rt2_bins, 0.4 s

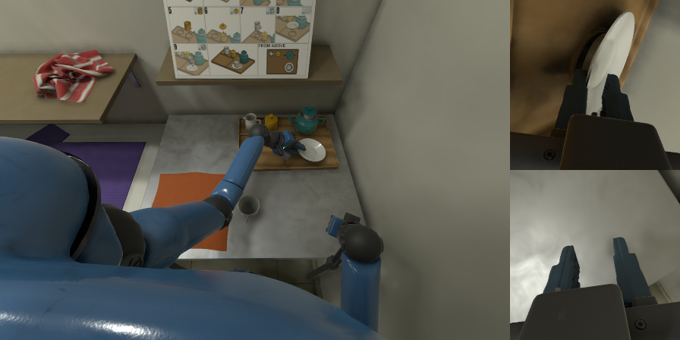R 381 -160 95, 50 -4 -87, -8 -100 0, 36. L 673 22 47, 41 -69 -60, 31 -51 80, 19. Base. Head 19 57. Camera 95 23 738, 51 18 -84, 32 -95 0

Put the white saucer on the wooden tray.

0 128 128 128 128 128 128 156 128 128 128 128 128 128 96 128 128 128 128 128
